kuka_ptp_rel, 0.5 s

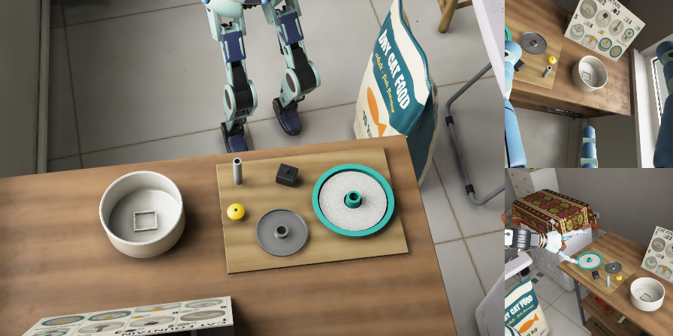R joints 34 -21 131 68 6 16, 399 -237 459, 76 -42 -49, -43 -90 12, 142, tips 0 -82 147, 71 41 147, -71 41 147. Torso joints 269. Base. Camera 1433 -566 1622, -47 17 -87, 36 93 -1

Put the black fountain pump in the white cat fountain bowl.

PTP_REL {A1 -0.18, A2 -0.90, A3 0.59, A4 -1.18, A5 -0.16, A6 1.23}
SET_base({forward 60.1, left -59.8, turn_left 0.06})
